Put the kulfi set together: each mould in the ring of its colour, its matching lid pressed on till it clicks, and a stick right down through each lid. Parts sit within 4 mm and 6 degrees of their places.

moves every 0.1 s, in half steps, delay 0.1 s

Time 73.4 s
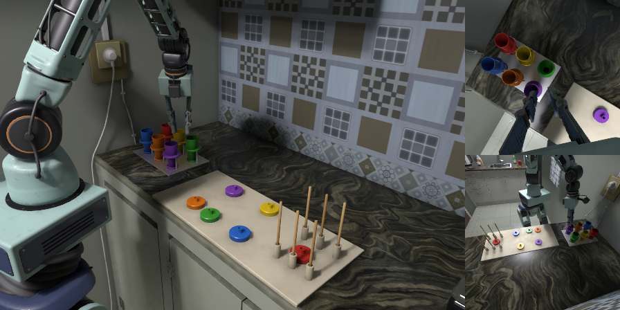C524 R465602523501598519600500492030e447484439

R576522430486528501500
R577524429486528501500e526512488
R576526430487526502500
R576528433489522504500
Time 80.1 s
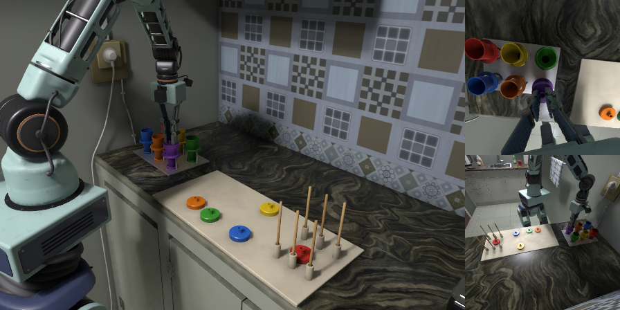C524 R454611528500600501589500454014e446491457

hold
R501512498
R500502500499500502512
R500500500
hold
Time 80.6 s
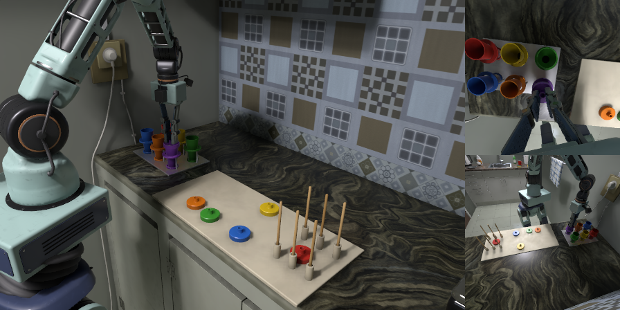C524 R454611528500600500589500454017e446491457

hold
R501500498
R501490498
R501476498
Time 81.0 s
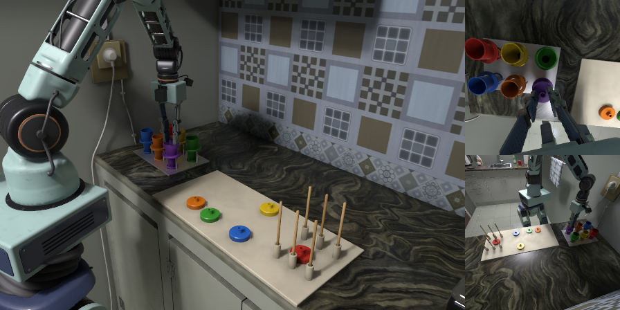C524 R454611528500600500589500454026e446491457

R501454498
R504436493e488478468
R513432469e484470452
R527442441500500500504e478464439
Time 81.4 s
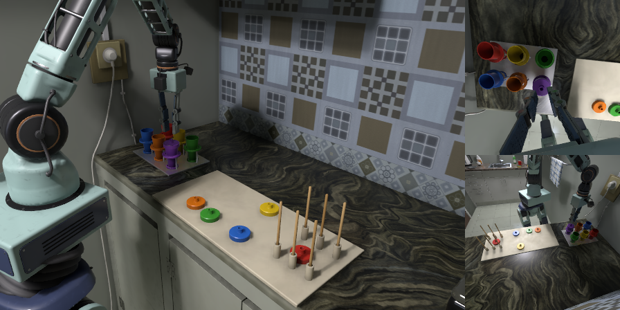C524 R455600527500600500589500454026e443488452

R535468419
R537498411
R540518408
R540526410
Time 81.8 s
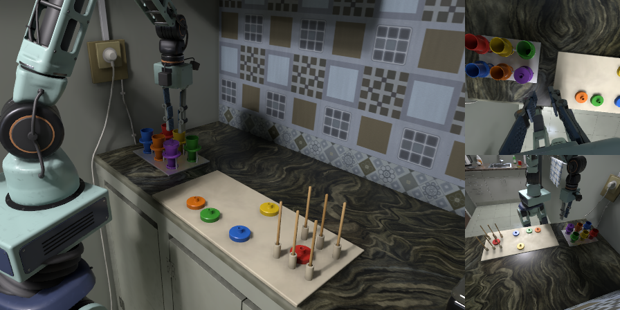C524 R462595509500600501589501454030e438480439

R539534412
R537540413
R538542416
R536546418
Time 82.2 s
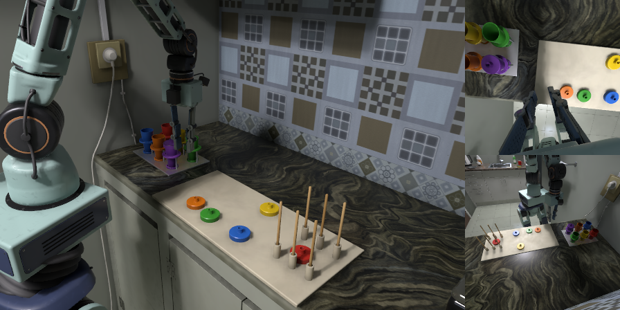C524 R471603489500600501589501454030e436478431

R532548422
R531550427
R527546441
R518540457
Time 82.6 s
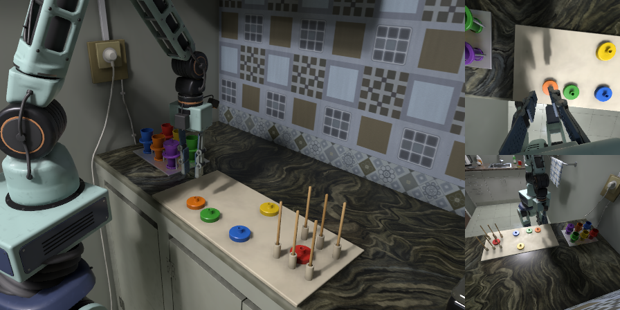C524 R478614473499600501589501454030e440478427

R511530475
R505520488
Re510504498
R500502500
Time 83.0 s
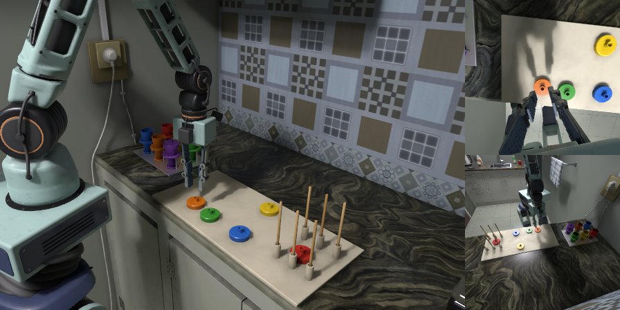C524 R480619468500600500589501454030e444480426

hold
R500500500
R500502500
R500510500
R499522502
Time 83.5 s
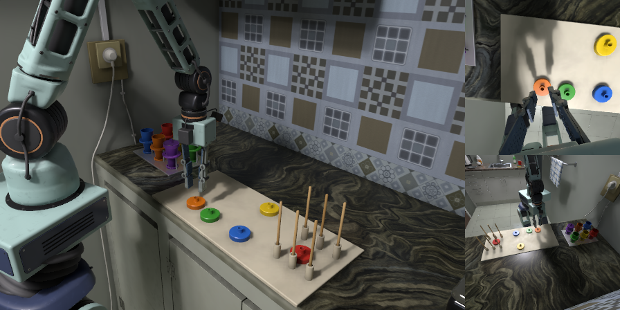C524 R480620468500600500589500454030e445481426

R500534503
R500542500
R500536500
R500522500
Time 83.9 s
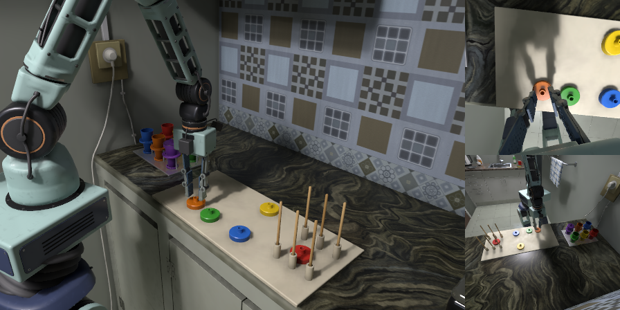C524 R480628468500600500589500454030e450484429

R500508500
hold
R500500500
R500500500500500500480
hold
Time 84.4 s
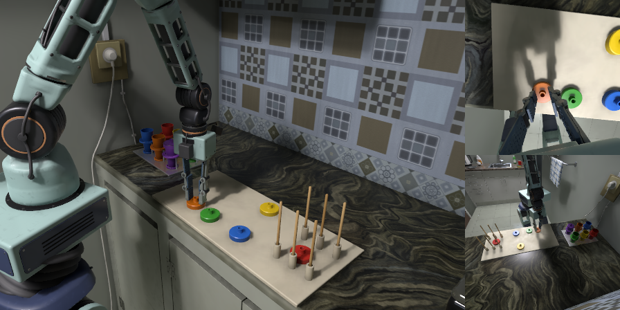C524 R480630468500600500589500454030e452485430

hold
hold
hold
hold
R500490500500500500496
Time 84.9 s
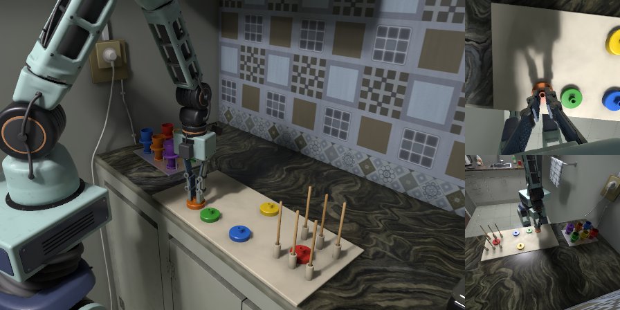C524 R480630468500600500589500454013e452485430

R499478504
R492460519
R484446534
R474442552
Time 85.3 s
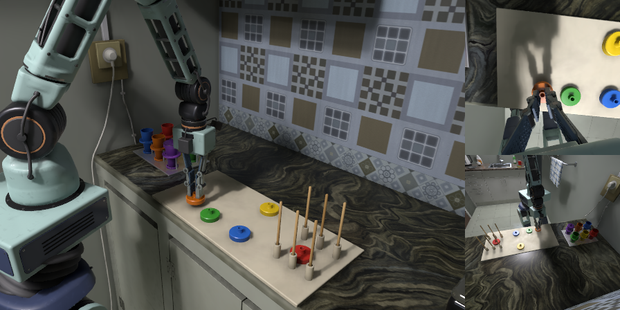C524 R479625470500600500589500454013e449483429

R467446566
R465450575
R462456578
R459460581
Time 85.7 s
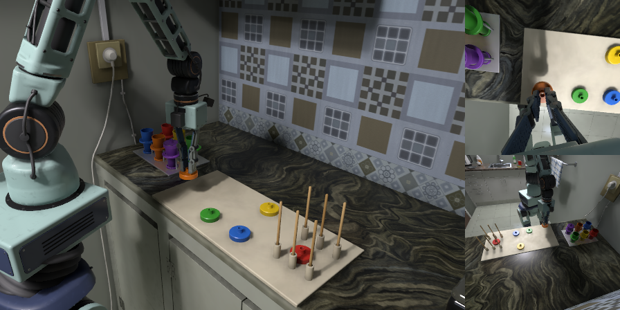C524 R473612483500600500589500454013e441479431

R460464584
R458470585500500500500e505510531
R458472585
R458474585
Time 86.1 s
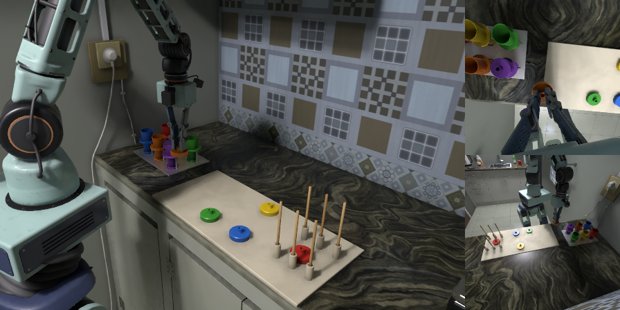C524 R464604502500600500589500454013e439480437

R458478585
R458484585
R462488581
R467494569
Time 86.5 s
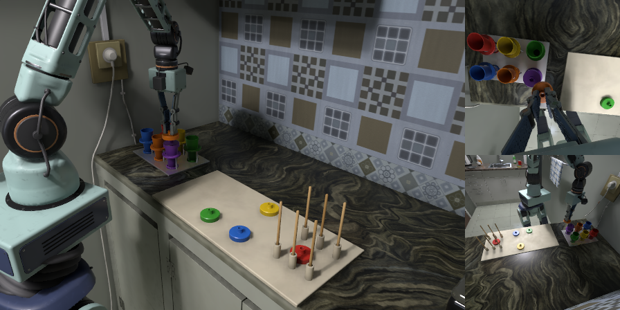C524 R455599521500600499589500454013e440484447

R474502552
R485508532
R493510518
R498508506
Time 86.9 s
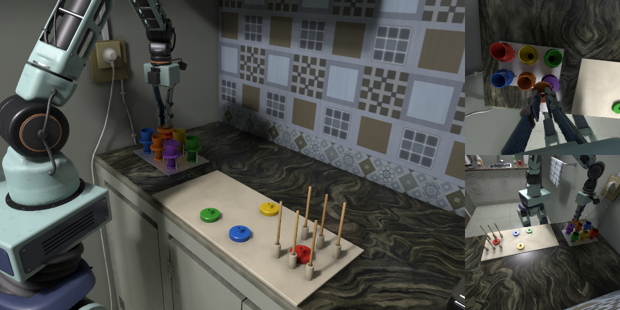C524 R449599533500600500589500454013e441488456

R499502502
hold
hold
R493502508
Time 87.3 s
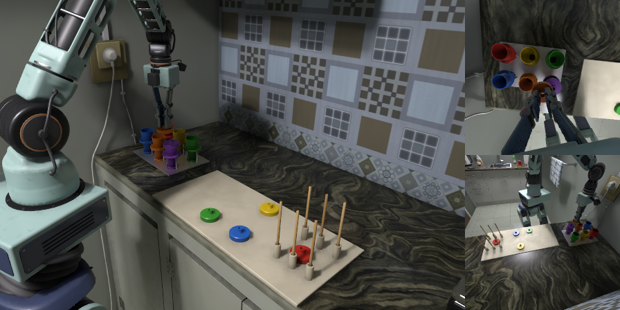C524 R449600534500600500589500454013e441489457

R484506518
R474514533
R468522541
R472530536
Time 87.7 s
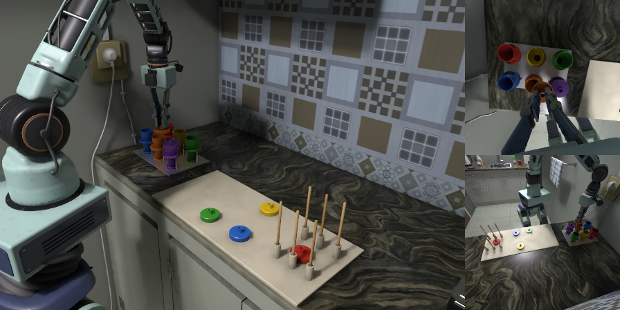C524 R445602539500600500589500454013e441491460

R479534524
R491532511
R497526503e511512509
R500524500
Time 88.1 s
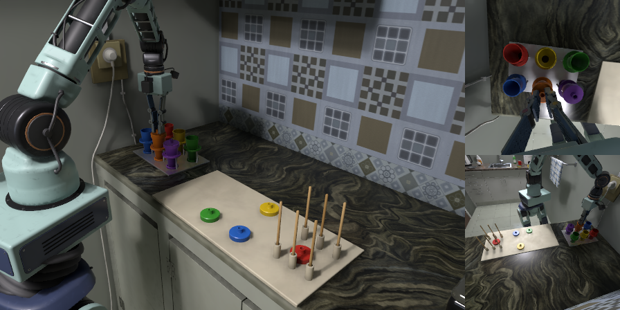C524 R441609544500600500589500454013e441495467

R500524497
R498522499
R500528497
hold
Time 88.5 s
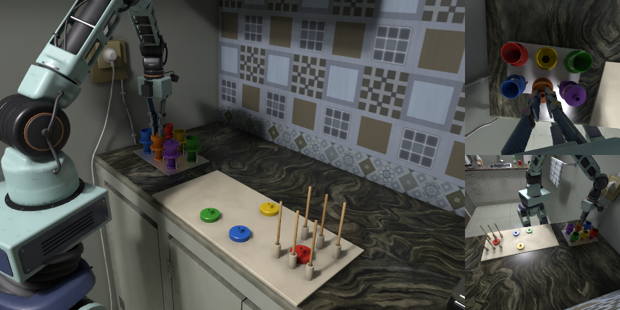C524 R441611543500600501589500454013e442497468

hold
R500512500
R500502500499500502512
R500500500
hold
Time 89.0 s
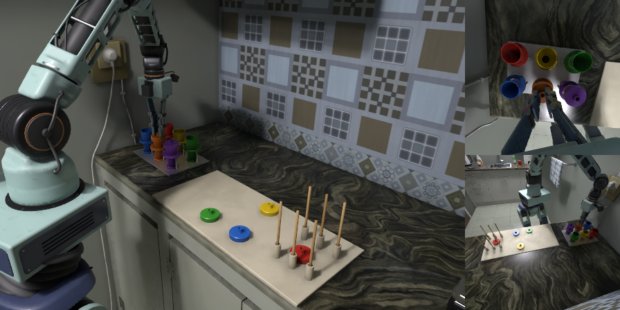C524 R441611544500600500589500454015e442497468

hold
R500500500
R500490500
R500476500
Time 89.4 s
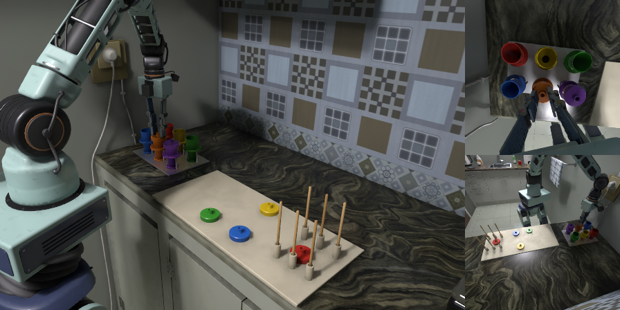C524 R441611543500600500589500454025e442497468

R500452500
R502434494
R518432470
R533444444
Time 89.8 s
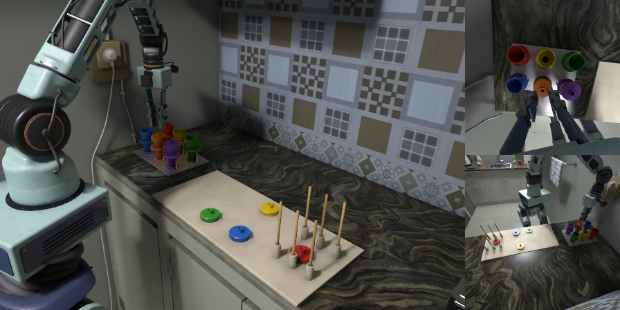C524 R441602543500600500589500454026e440493464

R542468423
R547492414498500499504
R550506411
R550510411e498478443
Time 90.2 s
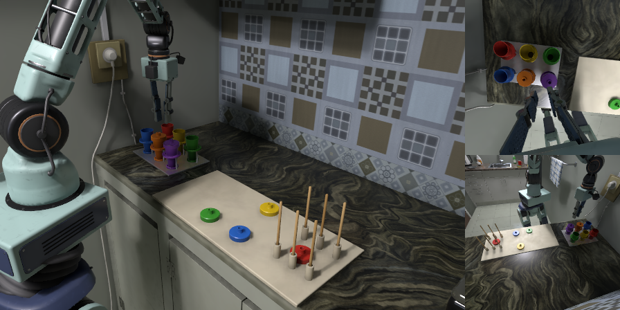C524 R450594527500600501589500454027e438484450

R551516412499500502500
R551520412
R550522411
R550522411
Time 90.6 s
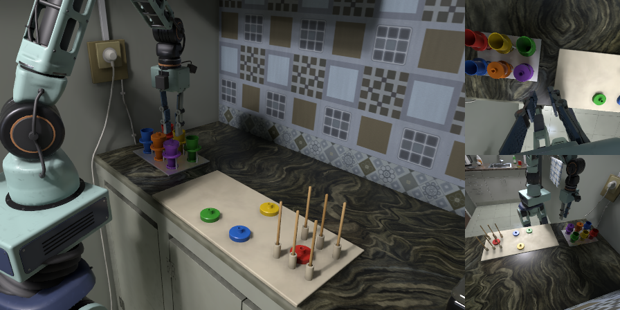C524 R461597508500600501589501454030e437480438

R549524413
R547526414
R546528416
R549530415
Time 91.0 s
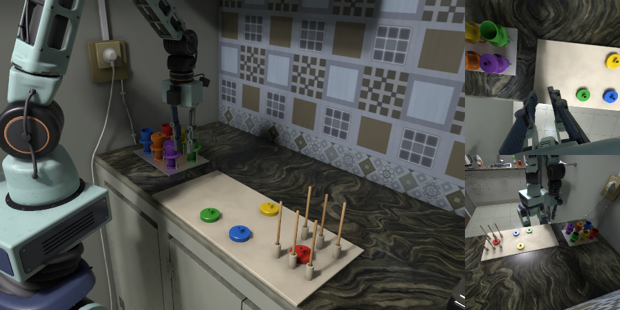C524 R471603488500600500589501454030e435477430

R549532415
R547534414
R546536418
R543536426
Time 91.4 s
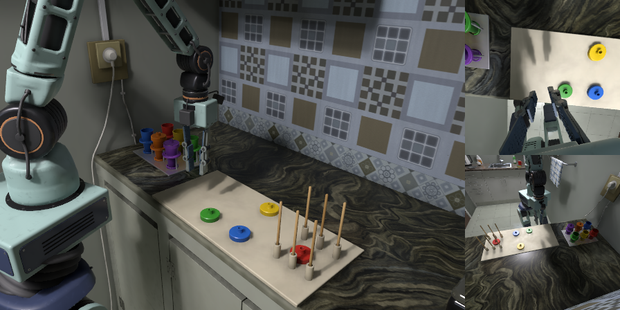C524 R482610469499600500589501454030e438478425

R535534438
R526530451e528512482
R516524469
R509516487
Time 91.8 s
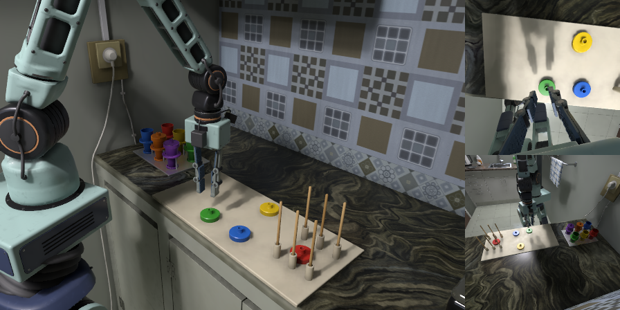C524 R489617455499600500589501454030e445480420

R504508495
hold
R500500500
hold
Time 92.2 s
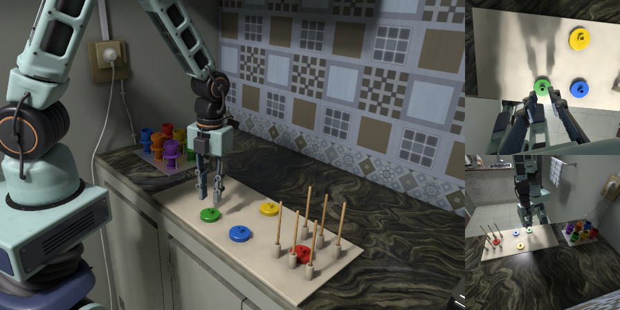C524 R491620453500600500589500454030e447481420

R500502500
R500510500
R500522500
R500536500
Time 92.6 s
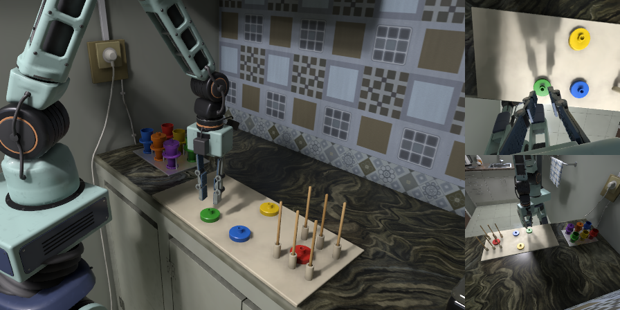C524 R490620453500600500589500454030e448481420

R500542500
R500534500
R500522500
hold
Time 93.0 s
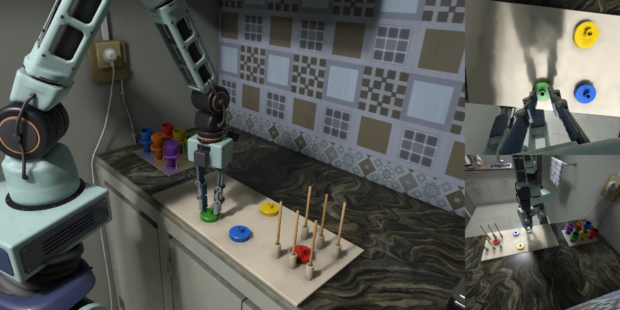C524 R491628453500600500589500454030e454485422

R500502500
hold
R500500500500500500480
hold
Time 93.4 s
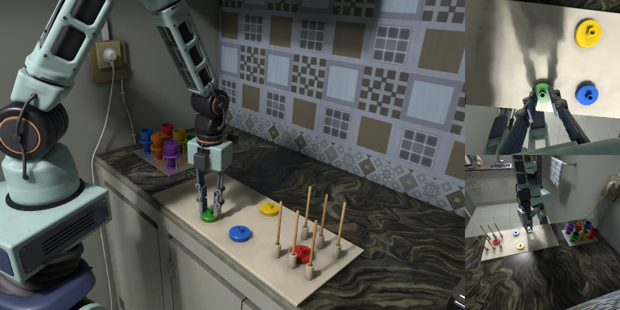C524 R490630453500600500589500454030e455485423

hold
hold
hold
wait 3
R499488502
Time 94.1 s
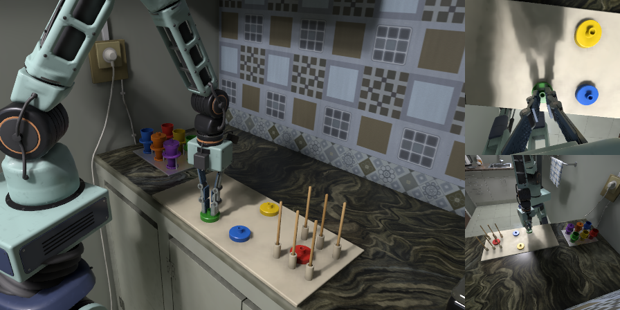C524 R490630453500600500589500454014e455485423

R499474507
R496458523
R493446544
R488442566
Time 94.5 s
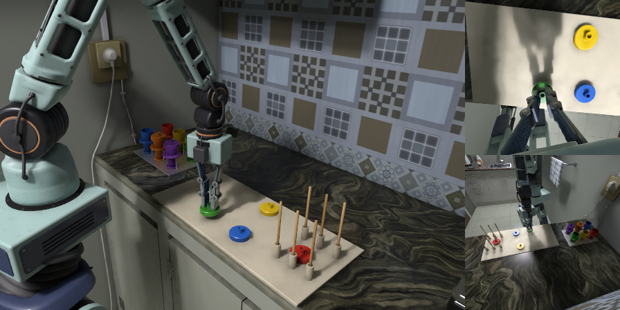C524 R490624455500600500589500454014e450483422

R484444584
R484450592
R485456598
R485462598
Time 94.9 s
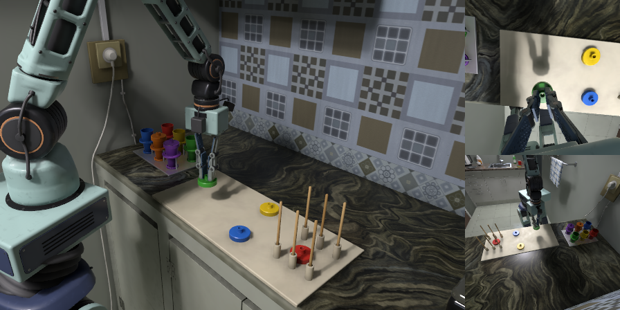C524 R487612473500600499589500454014e444480427

R483466599
R483470599e514514533
R482474601e518518537
R482476601
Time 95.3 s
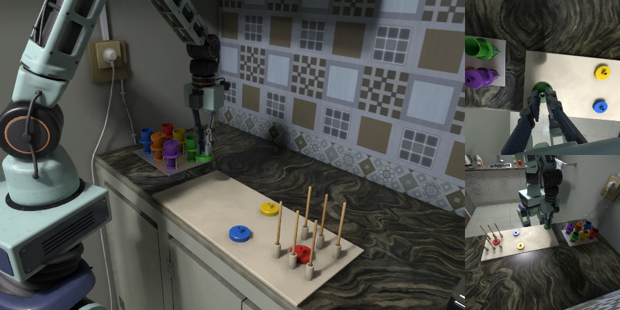C524 R484604494500600499589500454014e446483435

R482478603
R482482601
R485488595
R487494583
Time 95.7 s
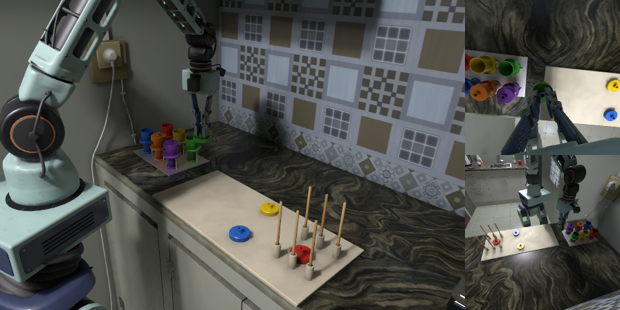C524 R480599517500600499589500454014e449488446

R488502566
R493508542
R496510523
hold
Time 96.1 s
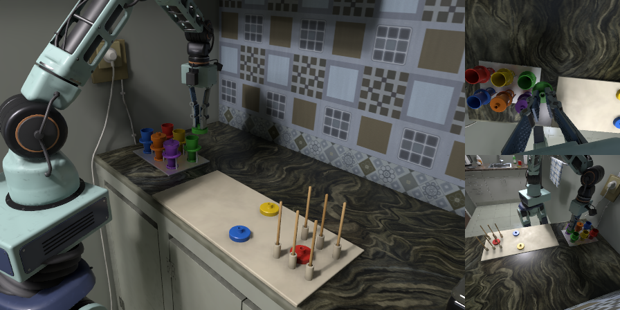C524 R478599532500600499589500454014e451494456

hold
R501500498
hold
R499502502
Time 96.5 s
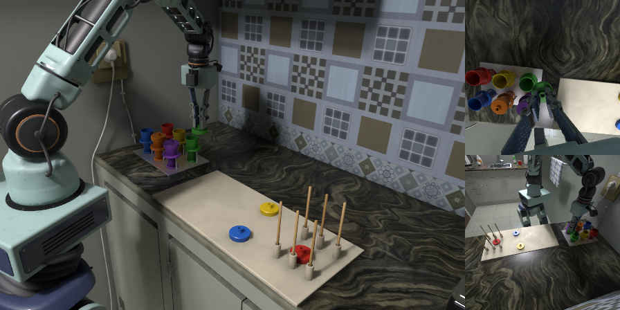C524 R478600532500600500589500454014e451495456

R492504509
R484506518
R475514532
R468524541
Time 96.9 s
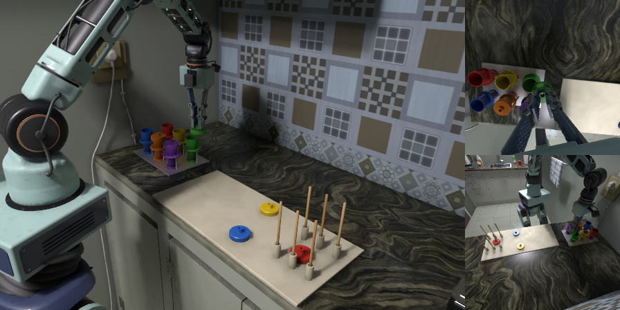C524 R475601535500600500589500454014e451495458

R473534535
R480538523
R491534511
R497526503
